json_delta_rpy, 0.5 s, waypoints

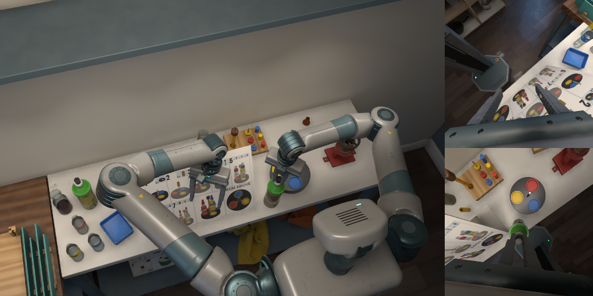R 463 -74 212, 0 0 -100, -71 -70 0, 19. L 456 212 229, -26 17 -95, 55 83 0, 90. Base. Camera -111 404 1678, 45 -19 -87, -31 -95 4

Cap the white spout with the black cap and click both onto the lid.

{"right": {"position": {"x": 0.1, "y": -0.3, "z": 4.6}, "rotation": {"roll": -0.1, "pitch": 0.0, "yaw": 0.0}, "grip": 0.00}, "left": {"position": {"x": -0.7, "y": -0.2, "z": 0.5}, "rotation": {"roll": 0.1, "pitch": 0.0, "yaw": 0.0}}}
